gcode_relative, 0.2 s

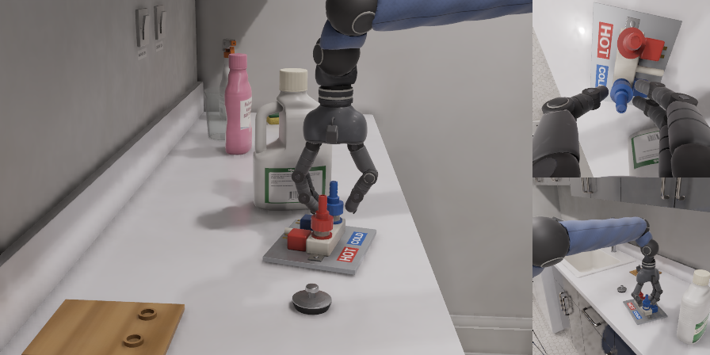R 761 -410 80, -1 0 -100, 99 10 -1, 42, tips 0 -33 176, 15 32 178, -15 31 178. Base. Camera 506 693 469, 31 -90 -29, -94 -33 0

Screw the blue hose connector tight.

G91 G1 X0.0 Y-1.1 Z-0.1 A0.2 B0.0 C20.7 S41.6
